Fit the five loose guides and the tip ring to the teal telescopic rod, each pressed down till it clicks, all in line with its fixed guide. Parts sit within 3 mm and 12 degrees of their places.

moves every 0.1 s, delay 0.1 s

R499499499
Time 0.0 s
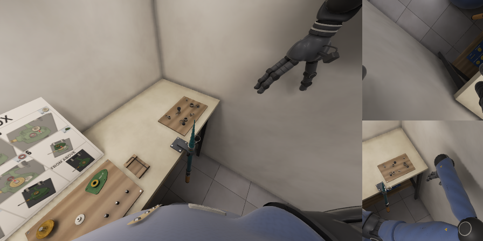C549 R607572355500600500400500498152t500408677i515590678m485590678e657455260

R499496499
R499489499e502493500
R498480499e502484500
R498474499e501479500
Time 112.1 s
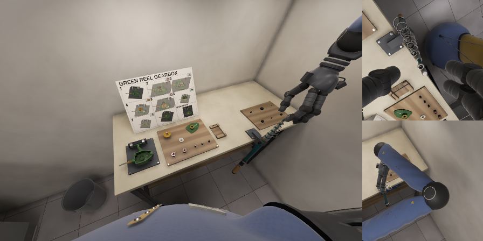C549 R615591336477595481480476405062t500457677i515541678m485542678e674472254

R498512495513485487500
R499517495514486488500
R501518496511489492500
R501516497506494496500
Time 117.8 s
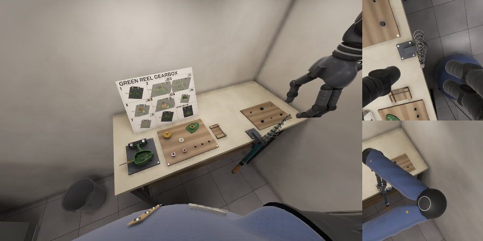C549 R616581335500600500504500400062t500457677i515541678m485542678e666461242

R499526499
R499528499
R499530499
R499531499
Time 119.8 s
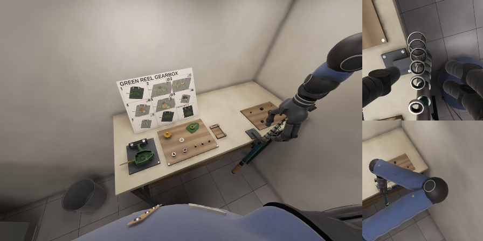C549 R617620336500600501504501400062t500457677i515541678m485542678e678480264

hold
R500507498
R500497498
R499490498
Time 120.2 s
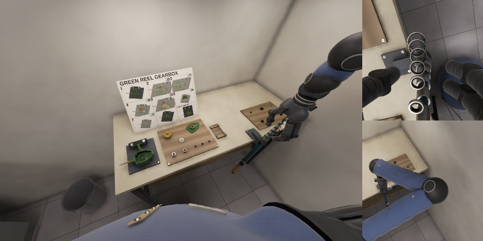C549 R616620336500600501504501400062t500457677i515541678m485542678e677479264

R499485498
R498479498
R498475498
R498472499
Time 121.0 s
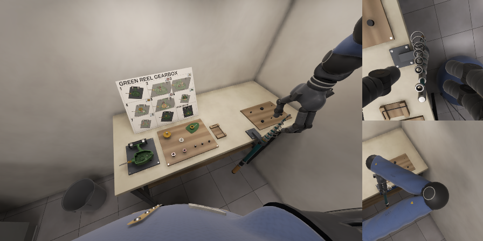C549 R616601335500600501504501400062t500457677i515541678m485542678e673471253

R499469499
R499468499
R499470498
R499471499
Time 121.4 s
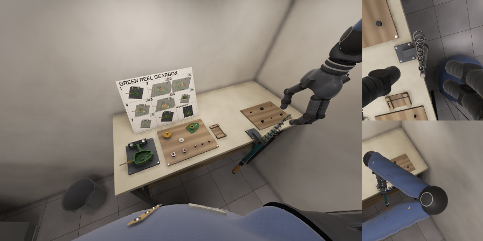C549 R616588335500600501504501400062t500457677i515541678m485542678e669465246

R498472499
R498475499
R499477499
R499481499
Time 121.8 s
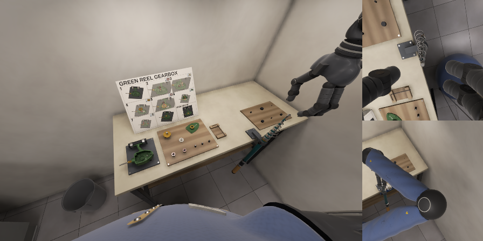C549 R616577335500600501504501400062t500457677i515541678m485542678e665460241

R499483499
R499486499
R498489499
R498493499
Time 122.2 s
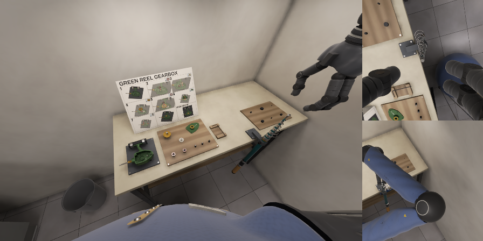C549 R616571335500600501504501400062t500457677i515541678m485542678e663457238

hold
hold
hold
R499499499
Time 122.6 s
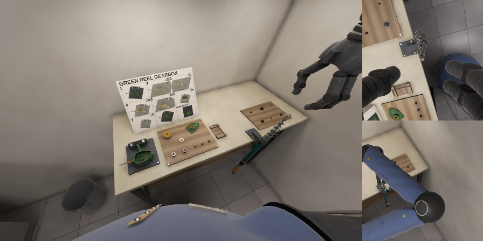C549 R616570335500600500504500400062t500457677i515541678m485542678e662457238

hold
hold
hold
hold
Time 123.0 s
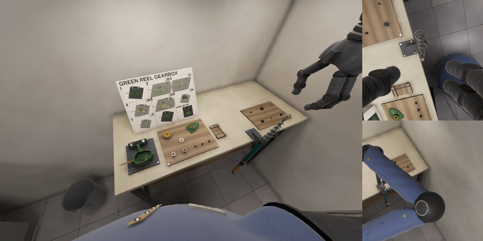C549 R616570335500600500504500400062t500457677i515541678m485542678e662457238

hold
hold
hold
hold
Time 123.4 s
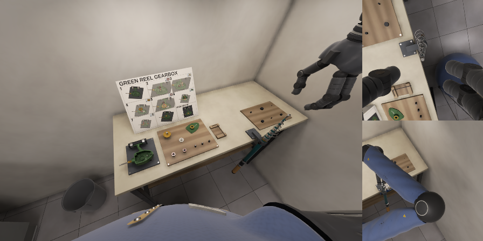C549 R616570335500600500504500400062t500457677i515541678m485542678e662457238

done
